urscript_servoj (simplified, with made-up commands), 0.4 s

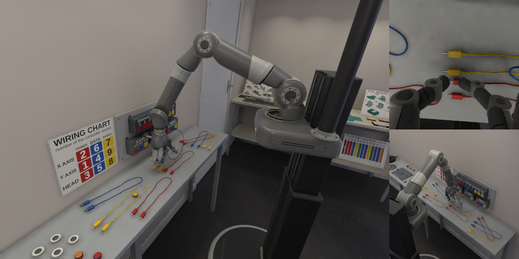R joints 1 60 2 94 -11 31 97, 624 5 884, 0 0 -100, -20 -98 0, 14, tips 0 -20 176, 30 120 161, 0 17 178, -30 122 159. Torso joints 951. Base. Camera 250 907 1523, 19 -89 -41, -97 -23 6
servoj([0.0206, 1.0484, 0.0345, 1.6331, -0.1928, 0.5369, 1.6846])
rq_move(232)
set_thumb([0.000, -0.020, 0.176])
set_index([0.030, 0.120, 0.161])
set_middle([0.000, 0.017, 0.178])
set_ring([-0.030, 0.122, 0.159])
set_torso([0.951])
set_base([0.000, 0.000, 0.0000])

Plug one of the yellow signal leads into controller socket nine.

servoj([0.0099, 1.0995, 0.0236, 1.6088, -0.1837, 0.5004, 1.6952])
set_thumb([0.000, -0.020, 0.177])
set_index([0.030, 0.123, 0.158])
set_middle([0.000, 0.018, 0.178])
set_ring([-0.030, 0.126, 0.156])
set_base([0.000, 0.000, 0.0001])
